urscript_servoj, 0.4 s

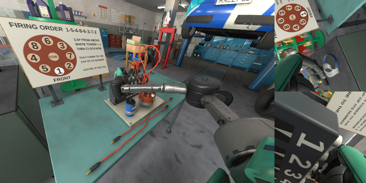R joints 103 44 -101 97 0 -83 22, 690 -294 985, 39 -91 -15, 92 38 13, 0, tips 18 48 122, 26 54 125, 5 38 117, -10 40 63, -21 39 57. L joints 102 76 -45 122 72 -100 -26, 468 370 1146, 35 68 -64, -75 61 24, 24, tips 15 -27 124, 24 -66 125, 7 -66 125, -10 -40 66, -21 -39 60. Torso joints 172. Base. Head -30 22. Camera 176 -44 1235, 70 -46 -54, -49 -87 11
servoj([1.7940, 0.7625, -1.7701, 1.6928, -0.0050, -1.4489, 0.3901]) # right
rq_move(255) # right
set_thumb([0.018, 0.048, 0.122]) # right
set_index([0.026, 0.054, 0.125]) # right
set_middle([0.005, 0.038, 0.117]) # right
set_ring([-0.010, 0.040, 0.063]) # right
set_little([-0.021, 0.039, 0.057]) # right
servoj([1.7809, 1.3288, -0.7933, 2.1286, 1.2538, -1.7387, -0.4525]) # left
rq_move(191) # left
set_thumb([0.015, -0.027, 0.124]) # left
set_index([0.024, -0.066, 0.125]) # left
set_middle([0.007, -0.066, 0.125]) # left
set_ring([-0.010, -0.040, 0.066]) # left
set_little([-0.021, -0.039, 0.060]) # left
set_torso([0.172])
set_base([0.000, 0.000, 0.0000])
set_head([-0.5211, 0.3843])

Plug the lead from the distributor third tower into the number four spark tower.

servoj([1.7824, 0.7660, -1.7765, 1.6811, 0.0022, -1.4320, 0.3951]) # right
set_thumb([0.017, 0.058, 0.117]) # right
set_index([0.022, 0.047, 0.122]) # right
set_middle([0.006, 0.044, 0.121]) # right
set_ring([-0.010, 0.041, 0.059]) # right
set_little([-0.021, 0.040, 0.054]) # right
servoj([1.7840, 1.3151, -0.7967, 2.1214, 1.2461, -1.7456, -0.4523]) # left
rq_move(192) # left
set_torso([0.171])
set_base([0.000, 0.000, 0.0001])
set_head([-0.5183, 0.3842])
